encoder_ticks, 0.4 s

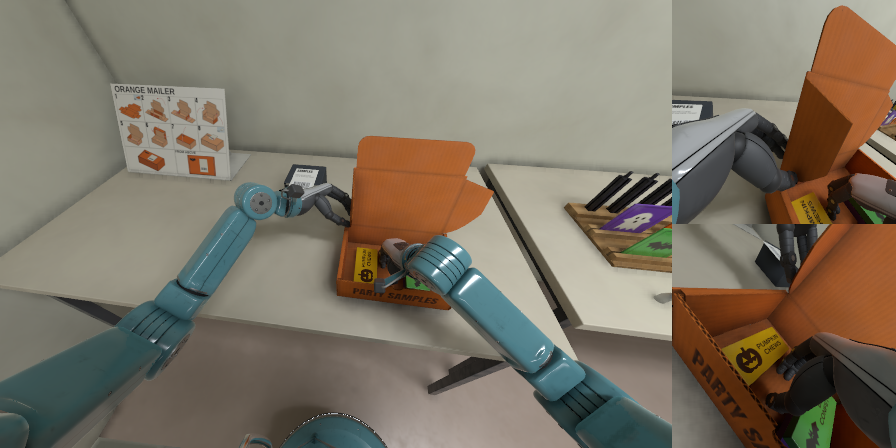R joints 38 23 -45 121 13 -91 42, 480 -96 18, 0 1 -100, 98 18 1, 32, tips 14 23 125, 21 70 126, 4 70 125. L joints 43 16 -27 96 57 -59 41, 571 7 118, -14 -82 -56, -99 16 0, 26, tips 7 -24 124, 21 -66 126, 4 -65 125. Torso joints 228. Base. Head 5 47. Camera 180 8 501, 68 6 -73, 9 -100 0
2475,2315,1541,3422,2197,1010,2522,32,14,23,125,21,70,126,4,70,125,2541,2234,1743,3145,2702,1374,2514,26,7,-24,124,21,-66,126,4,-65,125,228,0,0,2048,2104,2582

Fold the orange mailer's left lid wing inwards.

2464,2320,1533,3413,2186,1026,2524,33,16,22,125,21,71,126,4,70,125,2547,2191,1738,3202,2574,1360,2658,3,16,-43,120,20,-53,122,4,-60,124,228,0,0,2048,2104,2582
